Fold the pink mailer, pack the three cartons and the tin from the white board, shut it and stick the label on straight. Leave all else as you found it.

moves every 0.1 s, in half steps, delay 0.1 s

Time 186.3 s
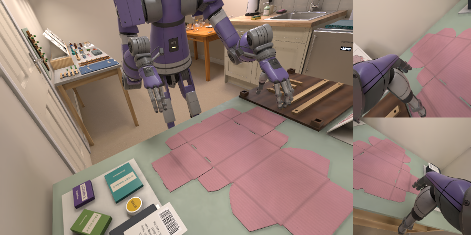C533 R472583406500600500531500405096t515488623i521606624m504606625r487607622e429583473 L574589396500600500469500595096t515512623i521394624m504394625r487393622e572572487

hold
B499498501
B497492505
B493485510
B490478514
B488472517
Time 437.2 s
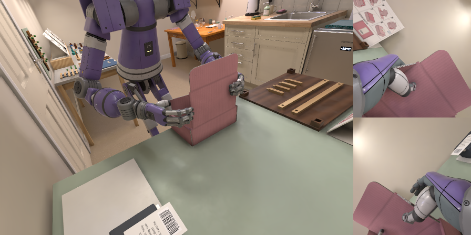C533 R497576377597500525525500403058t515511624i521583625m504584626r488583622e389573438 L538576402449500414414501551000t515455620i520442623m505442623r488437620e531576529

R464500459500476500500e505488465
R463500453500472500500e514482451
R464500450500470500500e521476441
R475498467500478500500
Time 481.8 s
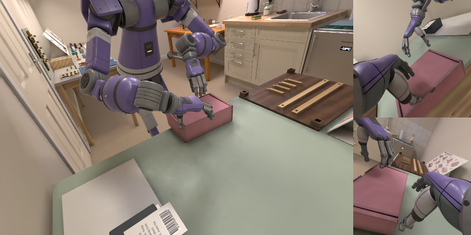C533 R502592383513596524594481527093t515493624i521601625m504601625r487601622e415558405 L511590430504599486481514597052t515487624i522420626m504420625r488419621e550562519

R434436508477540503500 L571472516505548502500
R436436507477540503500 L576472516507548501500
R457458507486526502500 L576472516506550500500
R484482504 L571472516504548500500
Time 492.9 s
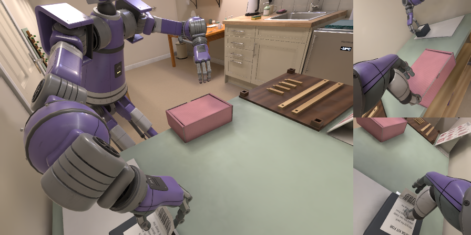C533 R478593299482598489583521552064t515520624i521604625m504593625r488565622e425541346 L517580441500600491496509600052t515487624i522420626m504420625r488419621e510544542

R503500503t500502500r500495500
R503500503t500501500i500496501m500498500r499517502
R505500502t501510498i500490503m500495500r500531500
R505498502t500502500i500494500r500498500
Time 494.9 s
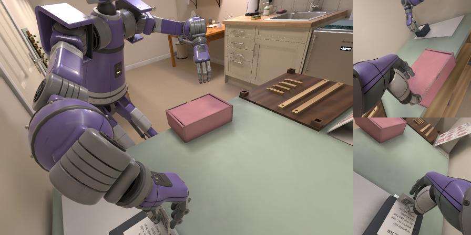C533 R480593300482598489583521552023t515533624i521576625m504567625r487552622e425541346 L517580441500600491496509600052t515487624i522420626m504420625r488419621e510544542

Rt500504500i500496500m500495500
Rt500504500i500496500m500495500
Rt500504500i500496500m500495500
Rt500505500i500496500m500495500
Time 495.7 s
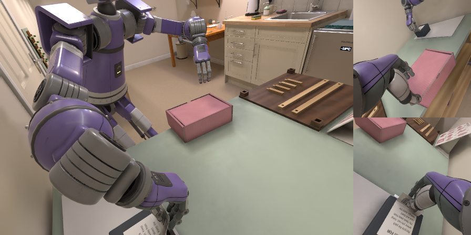C533 R480592300482598489583521552004t515542625i521566625m504556626r487551622e425541346 L517580441500600491496509600052t515487624i522420626m504420625r488419621e510544542

Ri500496500m500501499
Rt500501499i500496500
Ri500496500
Ri500495500
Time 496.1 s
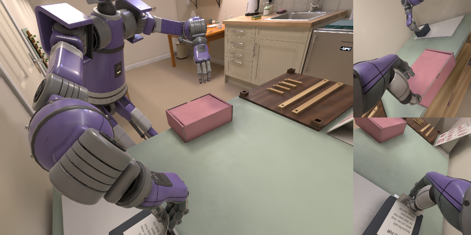C533 R480592300482598489583521552002t515541625i521561625m504556625r487551622e425541346 L517580441500600491496509600052t515487624i522420626m504420625r488419621e510544542

Ri500495500 Lt500498500i499502500m500503500r500503500
Ri500495500 Lt501495500i499503500m500502500
Ri500495500 Lt500498500i500502500m500502500r500502500
Rt500503499i500498499 Lt500495500i500503500m500501500r500501500
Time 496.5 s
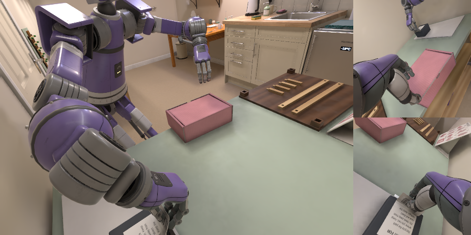C533 R480593300482598489583521552000t515541624i521556626m504556625r487551622e425541346 L517580441500600491496509600048t515485624i521422626m504422625r488421621e510544542

Rt502515494i499492496m500496498 Lt500501500i500500499
Rt503526488i499487494m500493497
Rt504529485i499483492m500492496 Li500499500
Rt504527486
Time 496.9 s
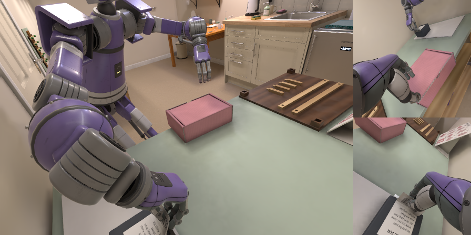C533 R480593300482598489583521552000t515544623i521554625m504555625r487551622e425541346 L517580441500600491496509600046t515483624i521423625m504422625r488421621e510544542

R500498500
R497490499t502526487m501492496
R492480497
R489472494
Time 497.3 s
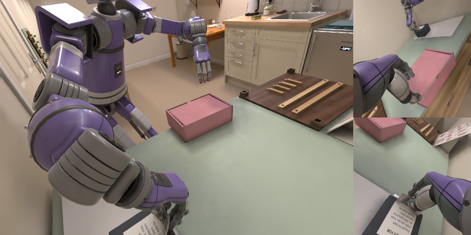C533 R480592299482598489583521552000t516545623i525554625m504555625r487551622e425541346 L517580441500600491496509600047t515484624i521423625m504422625r488421621e510544542

R487470495
R488470492
R488470492
R487470490
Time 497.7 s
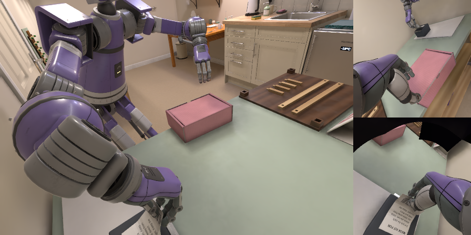C533 R478586298482598489583521552000t516545623i525554625m505556625r487551622e424539345 L517580441500600491496509600047t515484624i521423625m504422625r488421621e510544542

R484468492
R483466490t503525487i495483492m500491496
R482464488
R482466488
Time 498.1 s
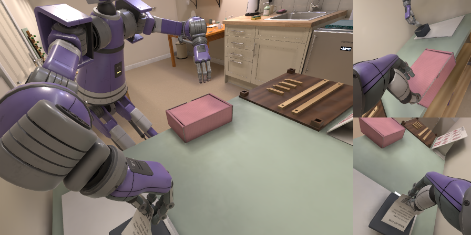C533 R475579296483598489583521552000t516545623i526554625m505556625r487551622e423536344 L517580441500600491496509600047t515484624i521423625m504422625r488421621e510544542

R479464487t503522489
R474460485t503516493i492489495m501492496
R473456487501498502500i492489494m501491495r500499500
R485464506499492503500i494491496m500493497
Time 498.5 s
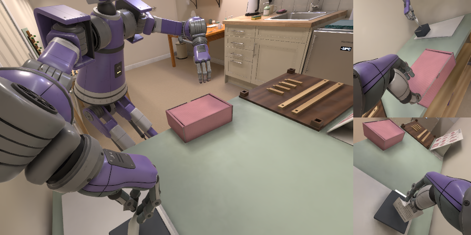C533 R470571293483598489583521552000t515550621i526549623m504554624r487551622e422531343 L517580441500600491496509600047t515484624i521423625m504422625r488421621e510544542

R499476535495484504500t507512495i498491496m500492496
R516494569492476508500t510513495i500492497m501491496e457532496
R528504594491468510500t510514494i499491496m501490495
R534510609492464512500t510517492i498489495m501489495
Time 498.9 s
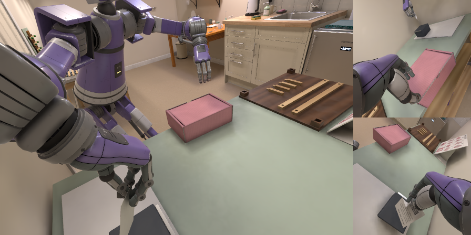C533 R469566299481597483576525560000t512549622i522550624m504555625r487550622e416533342 L517580441500600491496509600047t515484624i521423625m504422625r488421621e510544542

R537510610493464509500t510520490i498487493m501488494e488520503
R536510608492464508500t511521489e494508500
R534510607492466508500i498486493m502488494e504502500 L502500499500502500500
R534510607492466508500e516500502 L512502493502514499500
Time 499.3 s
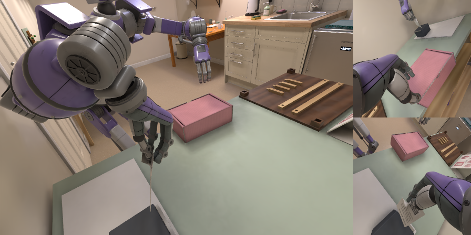C533 R477567321480594471556535575000t512550622i522550624m503555625r487550622e413537342 L517580441500600492496509600047t515484624i521423625m504422625r488421621e510544542

R537508610490464506500e527494502 L526504485506528498500
R536508608490464506500i495486492e534496503 L533506480506536498500
R535508607489464505500e544494506 L535506479506538498500
R534506609489464505500e550496510 L535506479505538496500
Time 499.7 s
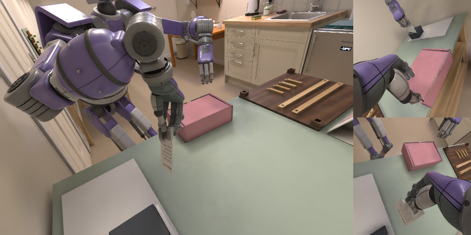C533 R484569343484590459534544583000t514550622i524549623m506555625r487550622e417536343 L522580439500600494513506599047t515484624i521423625m504422625r488421621e513544537

R534504609488464503500t511520489i497486493m500487493e557490513 L535504479505538496500
R534502609488464503500e563484515 L537506478505538496500
R533502605487466501500e569482519 L537506478506538498500
R530504604489466500500e571482525 L535506479507536497500
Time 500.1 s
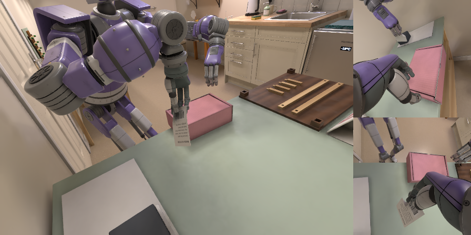C533 R491570365494585447510553584000t513550622i523549624m506555625r487550622e429534345 L529582434501600498540502592047t515484624i521423625m504422625r488421621e517544525

R531506606489464500500e576482531 L534506477507538495500
R533506605488466498500e578476537 L535506479507538495500
R532512604488466498500t512520489m499486492e579478545 L533508480505538496500
R529516603488466496500e576490553 L535504479505536496500
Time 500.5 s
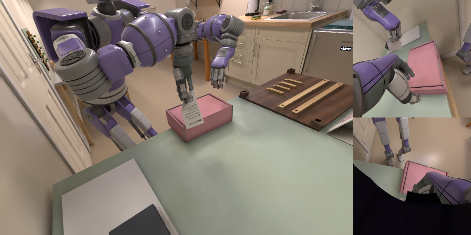C533 R498571387508579440490561579000t514550622i523549624m506555625r487550622e445530352 L536583430503600502563497577047t515484624i521423625m504422625r488421621e520543510

R529520601488466496500m498488493e573502561 L531504481507534495500
R529522603488464496500 L519504488506522498500
R529520596490466496500i496485492m497486491 L508502494
R517512562494478496500
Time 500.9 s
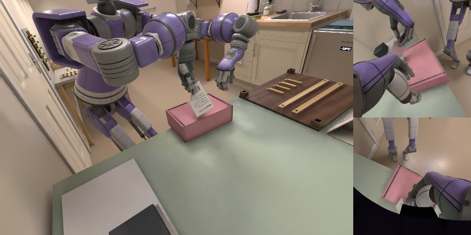C533 R505574408525573436473568568000t514550622i523549624m505555625r487550622e461529365 L542584427505600504579493561047t515484624i521423625m504422625r488421621e521539496

R505502524 L500498500499500498500
R500500500t515520489i498486493m504488493
hold
hold
